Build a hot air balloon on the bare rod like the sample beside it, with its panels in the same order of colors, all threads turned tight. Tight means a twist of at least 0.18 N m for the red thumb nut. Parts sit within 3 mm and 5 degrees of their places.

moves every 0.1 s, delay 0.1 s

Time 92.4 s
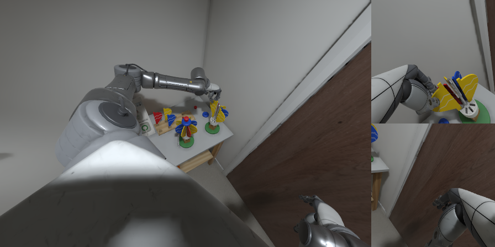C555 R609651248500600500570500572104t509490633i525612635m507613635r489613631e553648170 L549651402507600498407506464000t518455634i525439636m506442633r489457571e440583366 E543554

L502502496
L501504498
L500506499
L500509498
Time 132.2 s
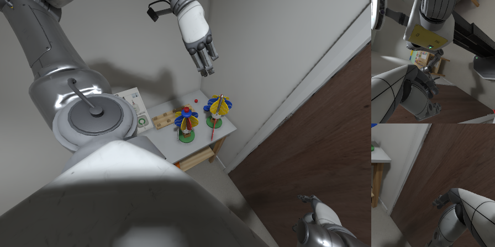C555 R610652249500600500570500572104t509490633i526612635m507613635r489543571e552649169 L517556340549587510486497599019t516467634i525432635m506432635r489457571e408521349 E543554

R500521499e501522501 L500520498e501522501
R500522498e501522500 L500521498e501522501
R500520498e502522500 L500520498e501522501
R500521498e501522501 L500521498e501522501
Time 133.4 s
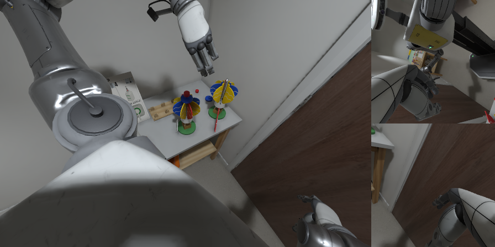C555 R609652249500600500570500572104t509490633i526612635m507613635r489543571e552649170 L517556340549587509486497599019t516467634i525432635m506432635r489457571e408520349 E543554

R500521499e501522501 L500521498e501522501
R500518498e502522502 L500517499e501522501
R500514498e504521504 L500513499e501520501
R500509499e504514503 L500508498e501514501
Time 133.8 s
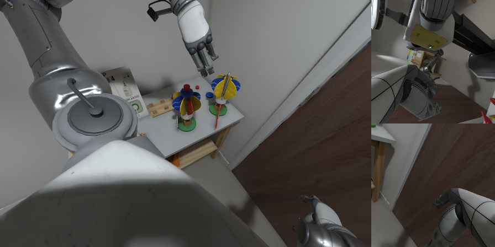C555 R610652249500600500570500572104t509490633i526612635m507613635r489543571e552648170 L517556340549587509486497599019t516467634i525432635m506432635r489457571e408519349 E543554

hold
L500501498
hold
hold
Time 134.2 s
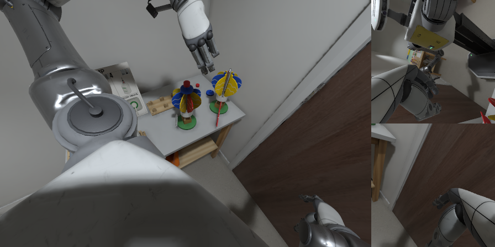C555 R610650249500600500570500572104t509490633i526612635m507613635r489543571e553648170 L517555340549587509486497599019t516467634i525432635m506432635r489457571e408519350 E543554

hold
R493497511499496499500t501505501i500496501m500497500
R485493524498491498500t501509501i500493501m500493500
R475488539496484496500t502511500i500490500m500490500
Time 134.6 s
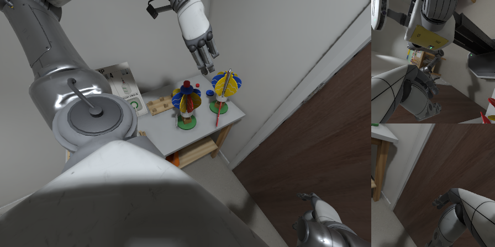C555 R608650252501600499567500574102t509493634i526610636m506611635r489543571e554648171 L517555340549587510486497599019t516467634i525432635m506432635r489457571e408519350 E543554

R468485549495478494500t502510500i500490500m500489500
R464482554495473491500t502509500i500491499m500489500
R462481555496469490500t502510500i500491500m500489500
R462480555496466489500t502511500i500490500m500489500
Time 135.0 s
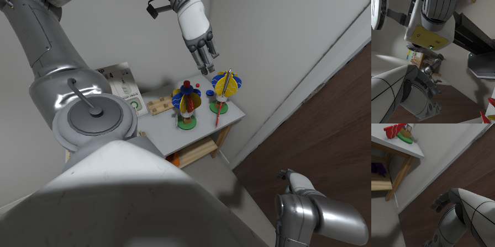C555 R596644272513599493540501591076t511505634i526597635m506597635r489543571e564649185 L517555340549587509486497599019t516467634i525432635m506432635r489457571e408519349 E543554

R462480554497463488500t502511500i500489500m500489500
R463481552499462488500t502510500i500489500m500489500
R464482549501462488500t502509500i500489500m500489500
R465482548503462488500t501509500i500489500m500489500
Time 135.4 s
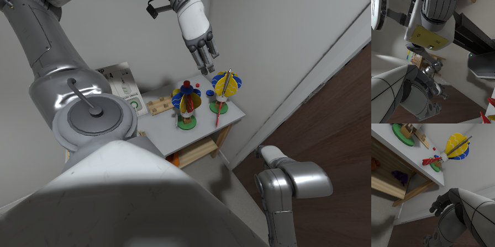C555 R582636294532595500491503600049t513518634i526584636m506584635r489543571e577645204 L517555340549587510486497599019t516467634i525432635m506432635r489457571e408519349 E543554

R465482548505462488500t501508500i500495500m500495500
R465482548507462489500t500502500i500495500m500495500
R466482549508462489500t500502500e521478536
R466481550509462490500m500498499e519476536
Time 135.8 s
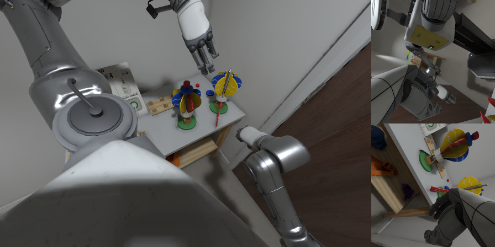C555 R568629315542587526442504582033t514526634i526575636m506575635r489543571e588637220 L517555340549587510486497599019t516467634i525432635m506432635r489457571e408519349 E543554

R466481551510463492500t501510498i499494498m500495498r500500498e522472536
R466480551511466494500t500501500i500500499m501500500r501500500e530462537
R468483550511469496500t500503499i500498499m500498500r500500499e526461536
R475491546509475498500t499496501i500503501m500502501r500500501e513470530
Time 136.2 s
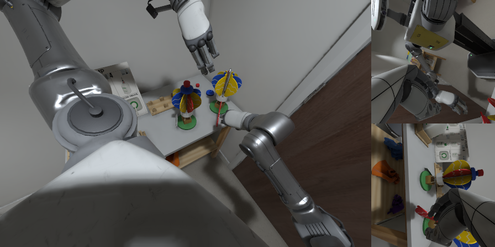C555 R556622335535578552414506550024t515531633i525571634m507571634r489543570e598625235 L517555340549587510486497599019t516467634i525432635m506432635r489457571e408519349 E543554

R481502540507480499500i500502501e509475523
R490514531506486500500e512479514
R498522523505490500500
R503524516
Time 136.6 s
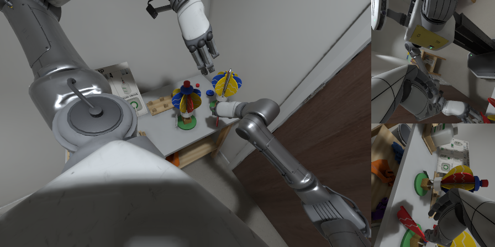C555 R548624354520571567403506523030t515528634i525574635m507573635r489543571e604613246 L517555340549587510486497599019t516467634i525432635m506432635r489457571e408519349 E543554

R503519511
R501511505
hold
hold
